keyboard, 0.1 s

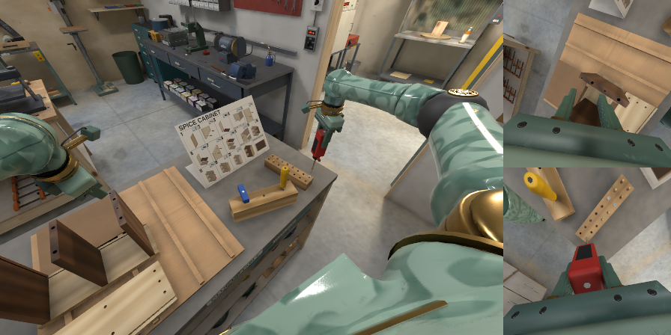R 263 442 584, 1 100 1, -18 -1 98, 42. L -386 370 299, -18 92 34, 77 35 -53, 40. Base. Head -30 45. Camera 1555, 0 71 71, 100 0 0

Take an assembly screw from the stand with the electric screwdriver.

R> f4 s1 x40
